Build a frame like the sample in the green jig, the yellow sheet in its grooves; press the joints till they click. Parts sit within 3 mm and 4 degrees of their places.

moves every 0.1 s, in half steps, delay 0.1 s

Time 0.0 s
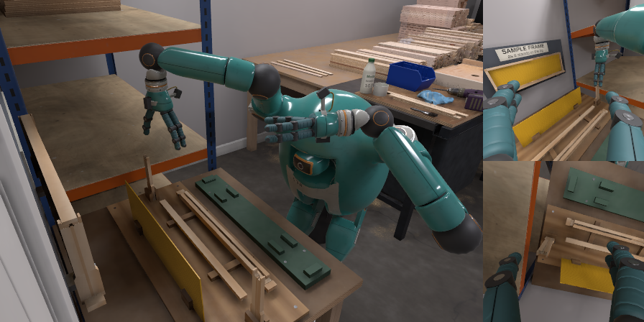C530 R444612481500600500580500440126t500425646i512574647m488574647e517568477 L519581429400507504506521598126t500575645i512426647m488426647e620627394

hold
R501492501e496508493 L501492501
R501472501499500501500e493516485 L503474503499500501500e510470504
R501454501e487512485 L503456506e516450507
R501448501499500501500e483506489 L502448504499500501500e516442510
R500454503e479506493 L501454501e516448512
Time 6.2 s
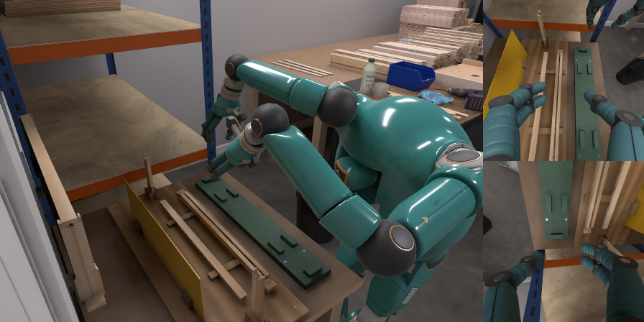C530 R485618492474596511422486439056t500461646i512534647m488534647e559572441 L493611432463577552582500558057t500540646i512466646m488466646e560602355

R501516493487546507500t500499501i500503501m500503501e511488503 Lt500501501
R500508494485546507500i500506501m500506501e507492501 Lt500505501
R498510496482544507500t500498500e500500500
R494508497480544509500e496500502
R490506499479542508500
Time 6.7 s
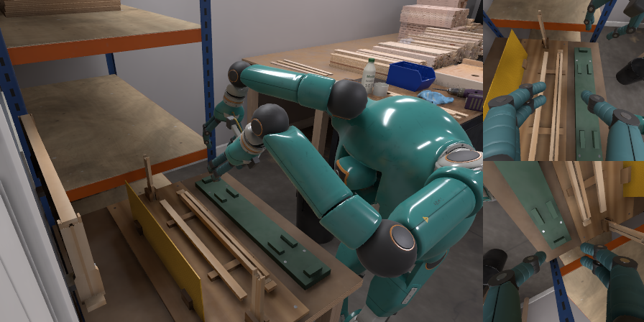C530 R485622490471595510406474480052t500464646i512534647m488534647e563568442 L493611432463577552582500558053t500536645i512465646m488465646e560602355

R489502500476542508500
R487500502475540506500
R484500502473538508500
R482498505472538509500
R479494505470536508500
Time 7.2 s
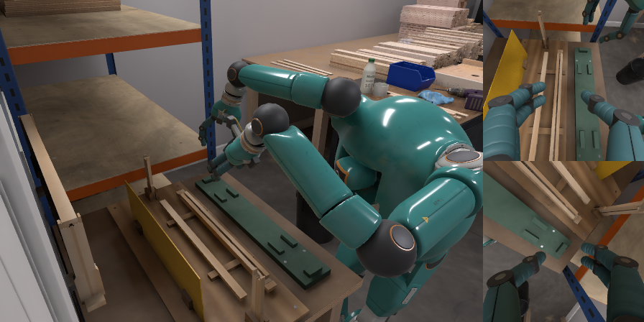C530 R482623490467594501408468524053t500464645i512535647m488535647e559567443 L493611432463577552582500558053t500536645i512465646m488465646e560602355

R477492506469534509500e481474517
R475492509466534509500
R473490508465532511500
R472488509465530511500
R471486511465530511500e472484520
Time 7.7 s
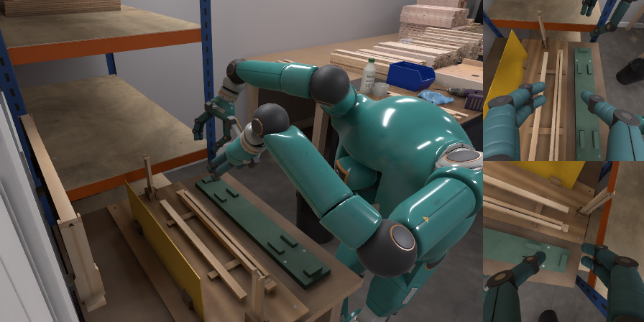C530 R475621491457589485425474561053t500464645i512535647m488535647e553561448 L493611432463577552582500558053t500536645i512465646m488465646e560602355

R471486511463528512500e471490519
R471488511463526512500
R472490509468524511500e475498515
R476490508473522508500e479512505
R485492505480516506500e483514503
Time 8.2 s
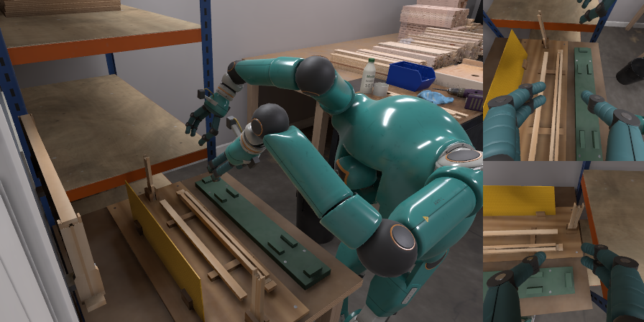C530 R467617494442576470446492584053t500464645i512535647m488535647e545558453 L493611432463577553582500558053t500536645i512465646m488465646e561602355

R490494504487510505500e493502502
R496498502 L500500500
hold
R500500500500500500500
R500500500
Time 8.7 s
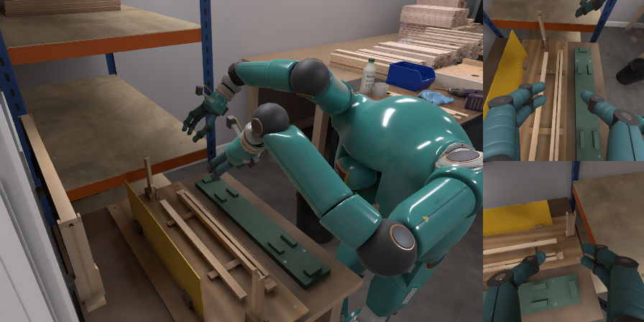C530 R464615494437571467454500589053t500464645i512535647m488535647e543560454 L493611432463577552582500558053t500536645i512465646m488465646e560601355

L500502500
R496498496499498504500 L497514503496500499500
R490494493495498509500 L494530503493500496500
R479490491490496516500 L487556505486500492500
R471486486488494521500 L482582507480498489500
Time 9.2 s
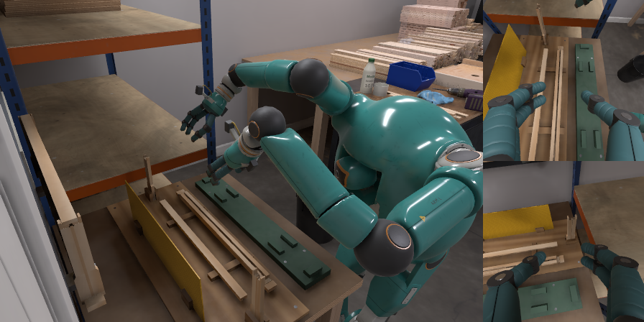C530 R462614493434567465453500588053t500464645i512535647m488535647e543560454 L492616433465579549582500558053t500536645i512465646m488465646e560602356

R463482481482492527500 L479602513477498486500
R457478478479492533500 L478612512474498484500
R454476476480492536500 L479608510474498486500
R454476476478492534500e466530506 L480592509477498489500
R460480478481492532500e465534505 L486568506484498490500
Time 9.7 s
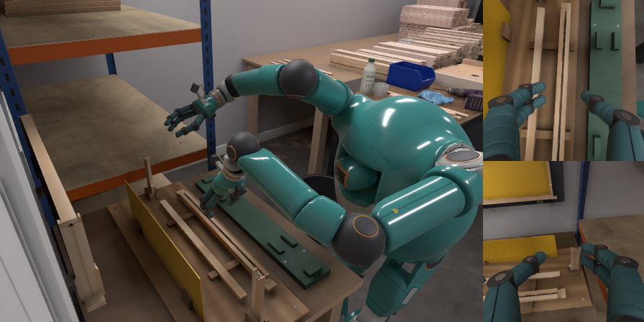C530 R451608487422538450446501584053t500464645i512535647m488535647e537561457 L487644435476592529581503558053t500536645i512465646m488465646e553607366

R467484482485492527500e472522509 L492544503490500493500
R479488488488494519500 L497522503494500497500
R486490492492498511500
R493494496
R499500499499500501500
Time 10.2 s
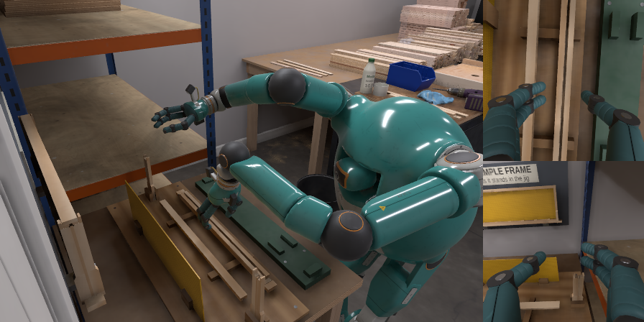C530 R444604483420518443442500582053t500464645i512535647m488535647e530567459 L485652436479595523581504559053t500536645i512465646m488465646e550609371

hold
hold
hold
Re498536484
R499500501e495578470
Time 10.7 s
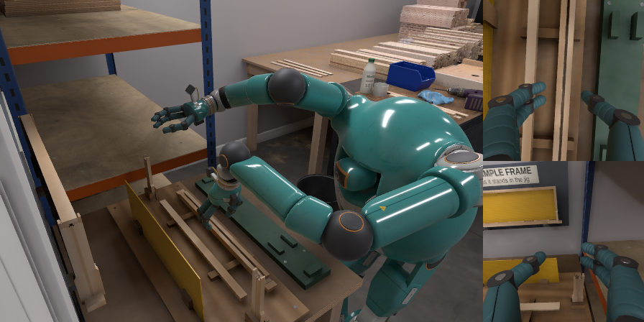C530 R444604483420517443442500582053t500464645i512535647m488535647e530567460 L485653436479595523581503559053t500536645i512465646m488465646e550609371

Re494594472
Re494598477
R501498499e495596485
Re496596493
R500500500501500501500e494596500
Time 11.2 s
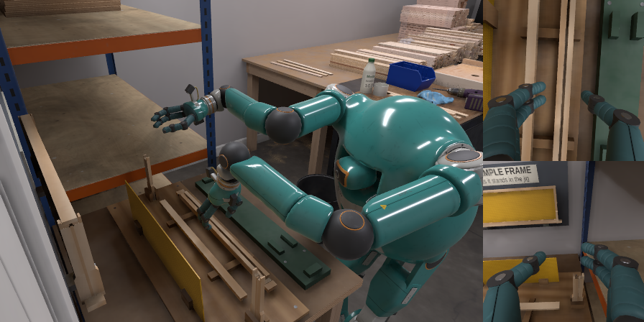C530 R444604483420518443442500582053t500464645i512535647m488535647e529590453 L485653436479595523581503559053t500536645i512465646m488465646e550609372

Re495590509
Re495590514
R500498500e493588521
Re494588527
Re495584534
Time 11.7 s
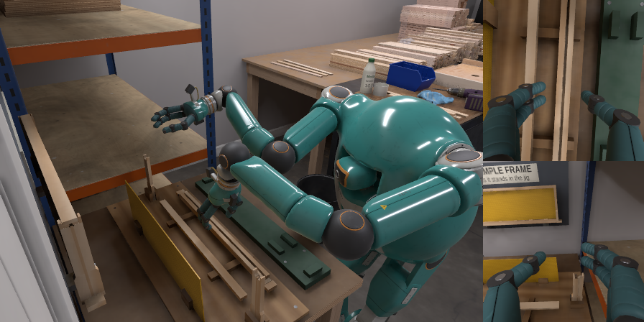C530 R444604483420518443442500581053t500464645i512535647m488535647e527615456 L485653436479595523581503559053t500536645i512465646m488465646e550609371

R500498500e494580541
Re494580547
Re494578555
Re494572561
R500500500e494568567
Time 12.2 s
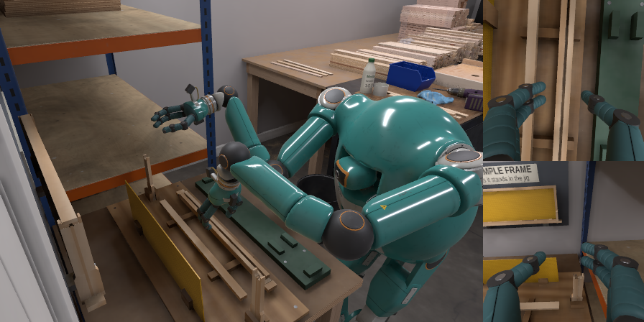C530 R444604483420518443442500582053t500464645i512535647m488535647e526637468 L485652436479595523581504559053t500536645i512465646m488465646e550609371

Re495564575
R500500500e496558582
R500500500e496552588
Re495546595 L500502500
R500502500e496532576
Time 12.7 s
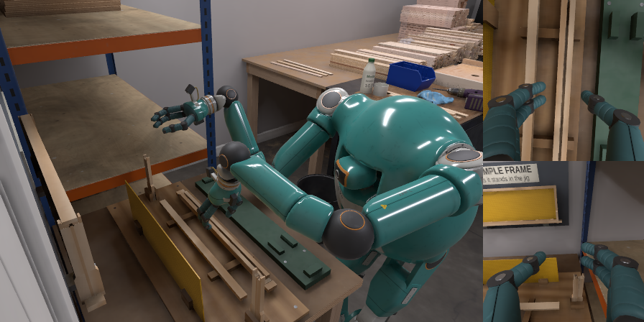C530 R444604483420518443442500582053t500464645i512535647m488535647e524654489 L485653436479595523581503559053t500536645i512465646m488465646e550609372

Re499514538
hold
hold
hold
hold
R499498501 L500500500
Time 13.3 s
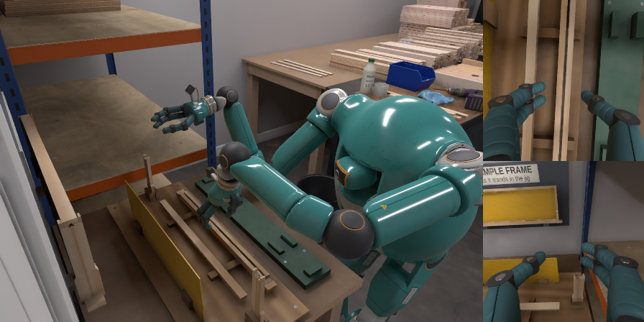C530 R444604483420517443442500582053t500464645i512535647m488535647e524658499 L485653436479595523581503559053t500536645i512465646m488465646e550609371

R494496506501502501500e497502511
R490494513500508503500e496506530
R483490520499512504500e497510547
R478488523497514506500e494508561
R476488525497516506500e496506574
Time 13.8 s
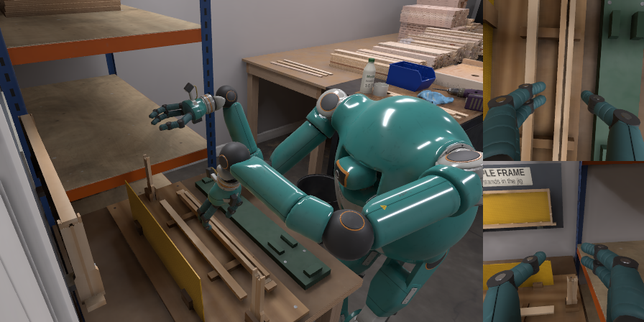C530 R441602487416515448448499585053t500464645i512535647m488535647e523659505 L485653436479595523581503559053t500536645i512465646m488465646e550609371

R476490522497516509500e499506588
R478492517499514510500e505502599
R480504512499510510500e509496606
R483512503499506510500e515488611
R487530496500502508500e519482613
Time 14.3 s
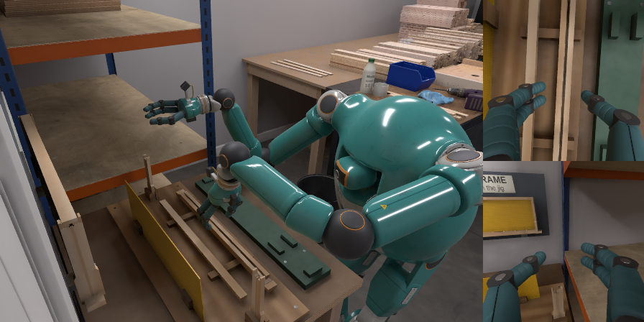C530 R435601492409508460459497591053t500464645i512535647m488535647e524659530 L485652436479595523581504559053t500536645i512465646m488465646e550609371

R491542492500498506500e521472611
R497558489501492501500e523466606
R503568489501490499500e525458596
R508578491501488493500e526454586
R511580497501488490500e524454573
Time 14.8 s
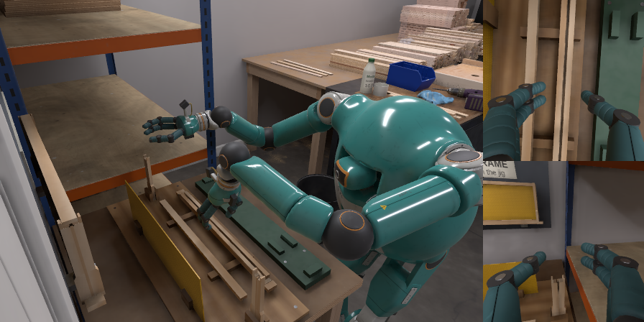C530 R434615489411506456455495589053t500464645i512535647m488535647e530651559 L485652436479595523581504559053t500536645i512465646m488465646e550609371

R513578501503488489500e521454562
R516570504503488489500e518458551
R516558507501490490500e515464539
R511544505500494492500e510472527
R507524504500498494500
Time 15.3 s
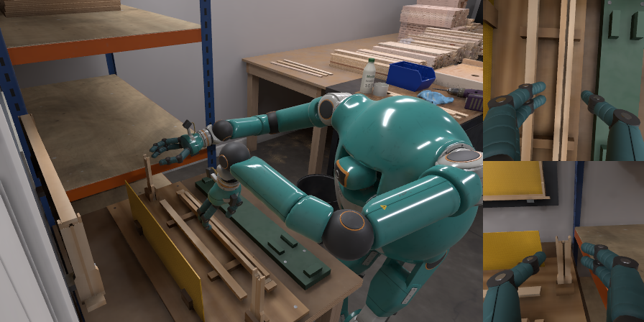C530 R438634489416515447446499584053t500464645i512535647m488535647e536641574 L485653436479595523581503559053t500536645i512465646m488465646e550609371

R501510501
R500504500501498499500
hold
hold
R491500495500502500500t500503500i500497500m500497500 L500510500t500497500i500503500m500503500
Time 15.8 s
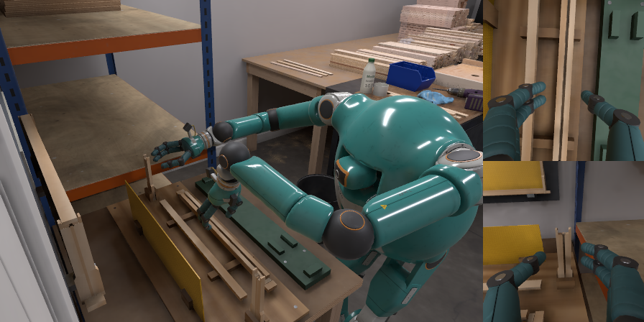C530 R438637490417517446445499584053t500464645i512535647m488535647e536638576 L485653436479595523581503559053t500536645i512465646m488465646e550609372

R481500488t500505500i500495500m500495500 L499522499t500495500i500505500m500505500
R473502482i500495500 L499532499
R470504482501500499500t500505500i500495500m500495500 L499534499t500495500i500505500m500505500
R473504485t500505500i500495500m500495500 L500530500t500495500i500505500m500505500
R480502489t500505500i500495500m500495500 L500522500t500495500i500505500m500505500
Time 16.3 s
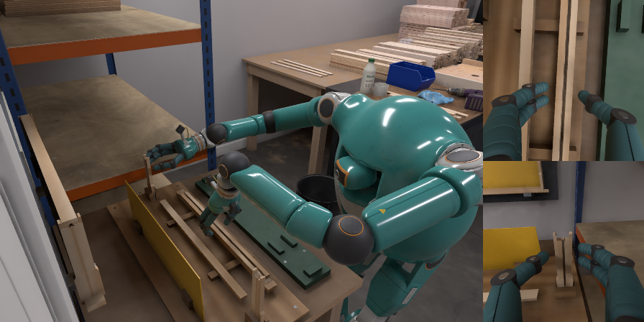C530 R432637486417518447446499584043t500470645i512529647m488529647e532639572 L485659435479595523581503559043t500530645i512470647m488470647e551612371

R490502493t500505500i500495500m500495500 L500512500t500495500i500505500m500505500
Rt500505500i500495500m500495500 L500504500t500495500i500505500m500505500
Rt500505500i500495500m500495500 Lt500496500i500505500m500505500
Rt500505500i500495500m500495500 Lt500496500i500505500m500505500
Rt500505500i500495500m500495500 Lt500496500i500505500m500505500
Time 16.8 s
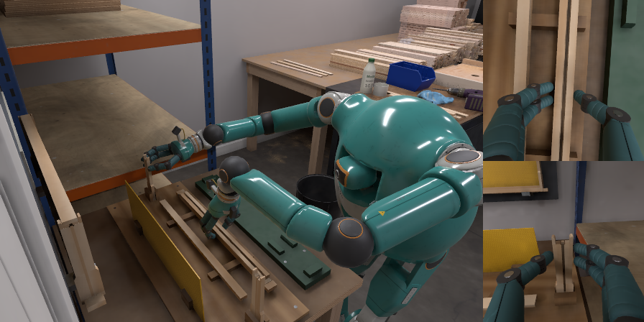C530 R430637485417518447446499584028t500477645i512522647m488522647e530639569 L485662435479595523581503559029t500523645i512477646m488477646e551614371

Rt500502500i500495500m500495500 Lt500496500i500505500m500505500
Rt500503499i500497499m500498499 Lt500501500i500505500m500505500
Rt500509497i500493498m500494498 Lt500497499i500502499m500502499
Rt500516494i500489496m500490496 Lt500490496i500506497m500506497
Rt500517493i500488495m500489496 Lt500483494i500510496m500509496
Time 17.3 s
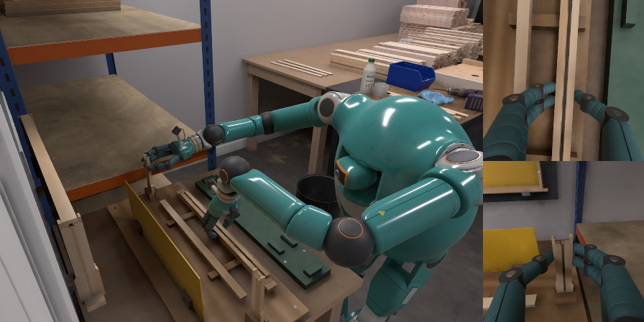C530 R430637485417518447446499584024t500479645i512520647m488520646e530639569 L485662435479595523581503559024t500523646i512481647m488481647e551614371

R500498500t500517494i500487496m500487496 L500498500t500483493i500511496m500511496
R500486500t500516494 L500486500t500484494
R500472500i500487496 L503472503
R500462500e489472509 L520464514e499490499
R500458500e487468507 L542464529
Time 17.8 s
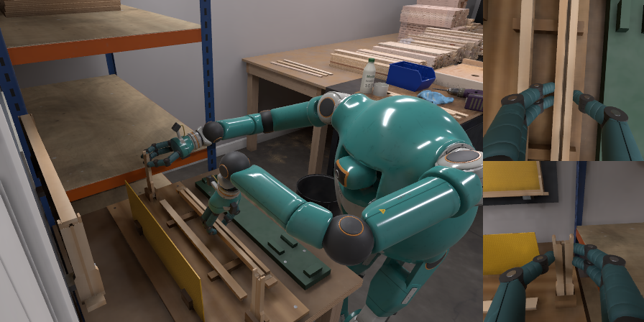C530 R430633485417518447446499584023t500480645i512520647m488520646e529637570 L486658436479595523581504559021t500520645i512481646m488481646e551612371

R500460500e489472506 L565482545
R500466500e493478504 L579500556
R500482500e496488502 L578512552
Re499496501 L565508545
L546508533
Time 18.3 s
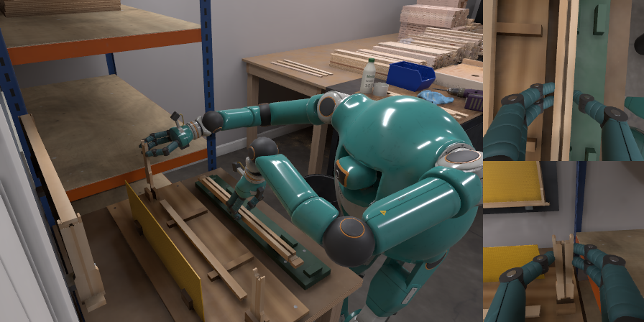C530 R430625485417518447446499584023t500480645i512520647m488520646e526631571 L504656449479595523581504559021t500520645i512481646m488481646e551613371

L532502522
L514500511
hold
hold
hold
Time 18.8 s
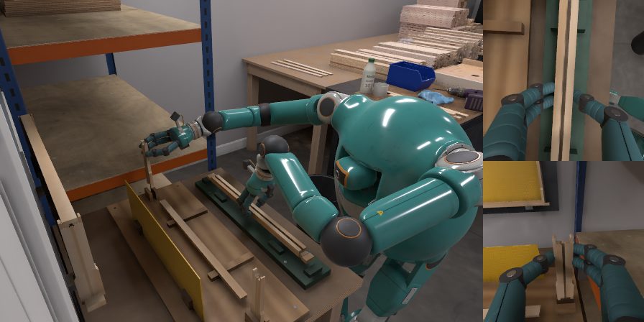C530 R430625485417518447446499584023t500480645i512520647m488520646e526631571 L510657453479595523581504559021t500520645i512481646m488481646e551614372

hold
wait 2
L500508500
L500518503501500499500
L500522503
L500520500
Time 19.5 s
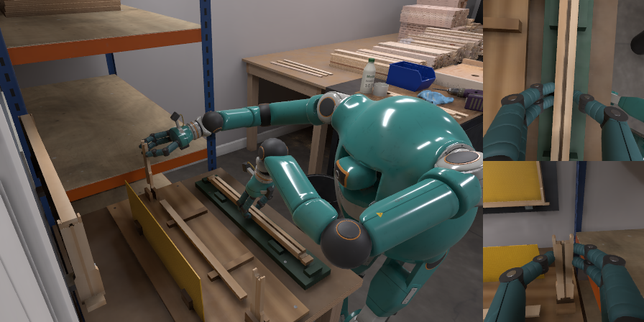C530 R430625485417518447446499584023t500480645i512520647m488520646e526631571 L509659453480595523581503559021t500520645i512481646m488481646e551615372

L500518500
L500516500
hold
hold
hold
R510500493501496499500 Lt500492498i500506499m500506499
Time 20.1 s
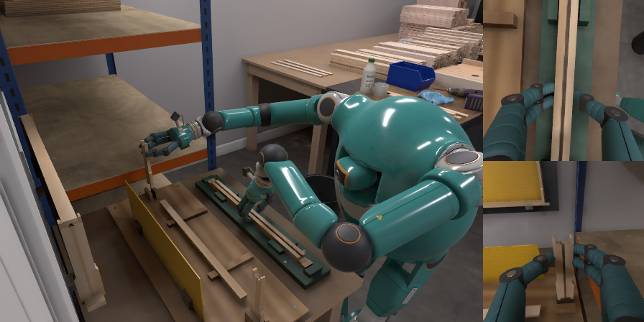C530 R430625485417518447446499584023t500480645i512520647m488520646e526631571 L509662453480595524581503559021t500520645i512481646m488481646e551617372

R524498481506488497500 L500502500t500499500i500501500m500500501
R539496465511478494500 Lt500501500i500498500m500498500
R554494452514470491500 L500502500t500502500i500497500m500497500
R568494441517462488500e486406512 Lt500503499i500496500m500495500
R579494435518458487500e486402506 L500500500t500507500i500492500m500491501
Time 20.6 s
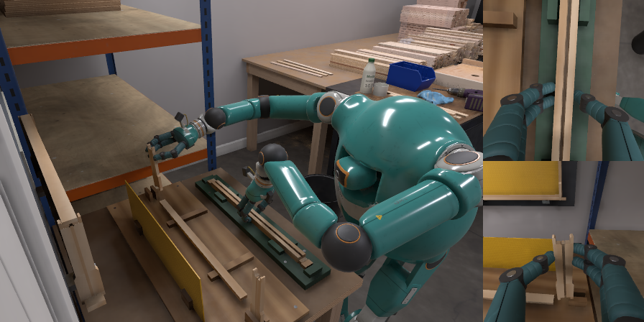C530 R438625477427525437434496575023t500480645i512520647m488520646e525621574 L510662453480595523581503559025t500523645i512480646m488480646e551617372

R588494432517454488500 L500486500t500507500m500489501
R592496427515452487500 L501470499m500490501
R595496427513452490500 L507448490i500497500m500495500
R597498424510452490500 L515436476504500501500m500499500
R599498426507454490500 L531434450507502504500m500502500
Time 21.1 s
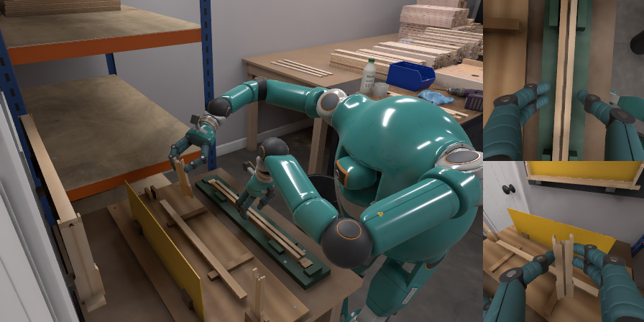C530 R463624458462542418409495540023t500480645i512520647m488520646e520605572 L510656452480595524581503559042t500530645i512472646m488469647e551614371

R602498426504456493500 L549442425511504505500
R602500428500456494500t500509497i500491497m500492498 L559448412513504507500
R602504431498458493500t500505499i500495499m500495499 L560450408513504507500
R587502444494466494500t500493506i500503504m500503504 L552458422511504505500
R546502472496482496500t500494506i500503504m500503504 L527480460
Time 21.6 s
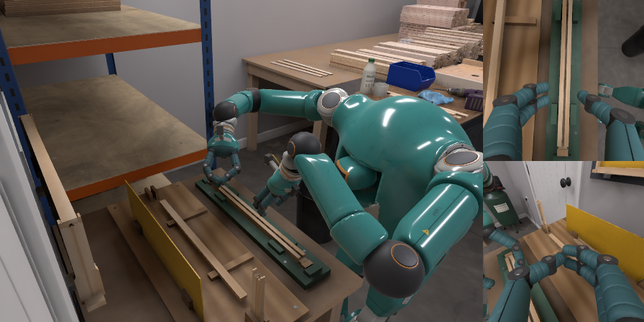C530 R491624438501546411400501500000t500496640i512506643m488506643e512613560 L523640433475591534582502557041t500530645i512471646m488471646e567609349

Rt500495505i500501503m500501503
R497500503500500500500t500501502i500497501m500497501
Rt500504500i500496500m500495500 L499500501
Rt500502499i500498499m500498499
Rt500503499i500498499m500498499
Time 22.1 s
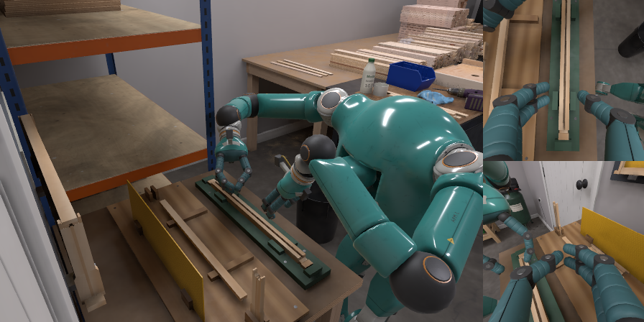C530 R498624434509544410400502492000t500492646i512507647m488507647e511615557 L526637428475590536583501556041t500530645i512471646m488471646e572609344

R500500500t500486504i500515504m500515504
Rt500454505i500540506m500544505
Rt500421493i500578494m500578494
Rt500421479i500581481m500581481
Rt500445476
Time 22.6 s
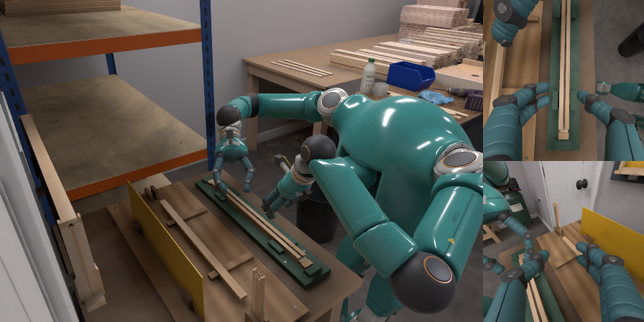C530 R498624434508544411400502492069t500455651i512540653m488542652e511615557 L526637428475590536583501556041t500530645i512471646m488471646e572609344

Rt500475484
Rt500489491i500513490m500513490
Rm500506495
hold
Rt500497497
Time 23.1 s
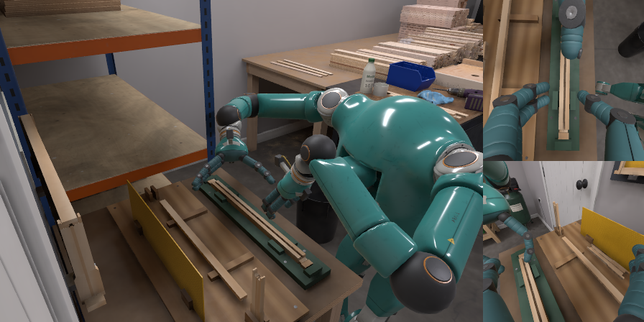C530 R498624434508544411400502492126t500401628i512600630m488601630e511615557 L526637428475590536583501556041t500530645i512471646m488471646e572609344

R500500500500498500500t500504503i500494503m500495503 L501500499501500501500t500505500i500495500m500495500
R497504497502494504500t500512510i500488508m500487508 L503494491507500504500t500507500i500493500m500493500
R494506494503490508500 L505486480511500508500
R490510490505482513500t500502501i500498501m500499500 L511478463520498514500
R484514488507476518500t500505503i500494503m500496502 L513470452527498518500
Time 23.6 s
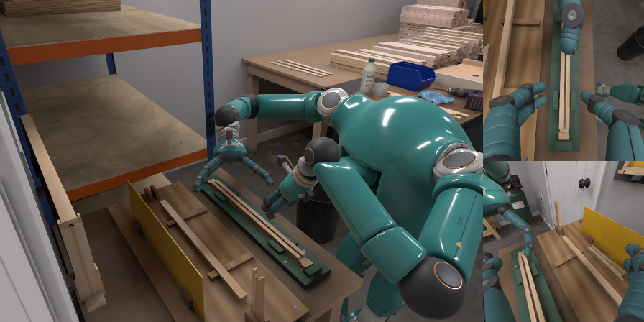C530 R497625434511545411401499488126t500407633i512592636m488592635e510616556 L527636426472587540583501556052t500535645i512466646m488466646e577610341

R481518485509470522500t500499500i500497501m500498501 L516462440534498522500
R481520482512466525500t500506505i500492505m500492505 L518456435539498526500
R480522481512464525500t500510506i500490505m500489506 L521456432542498529500
R478520482510462527500t500502501i500501500m500499501 L518456432542498529500
R478522482512462528500 L516456432540498527500
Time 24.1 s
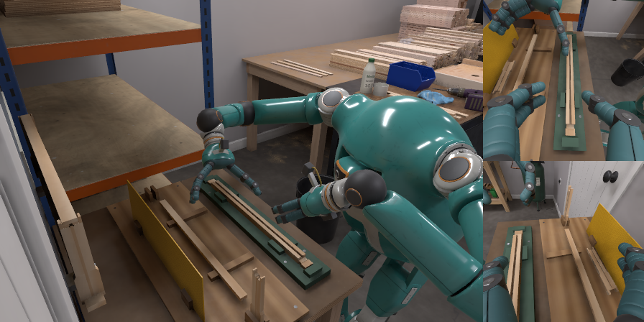C530 R492630429525556421411482459126t500412637i512584640m488586639e505618543 L531624410454562564582501558055t500537645i512465646m488465646e611615327

R477522481512464528500 L517456433540496527500
R477520481512464528500i500503498 L516462440537496525500
R478520482512464528500t500499500 L512470450530498521500
R478520482511464529500 L508478466520500514500
R477522481511464529500 L505488480511500508500
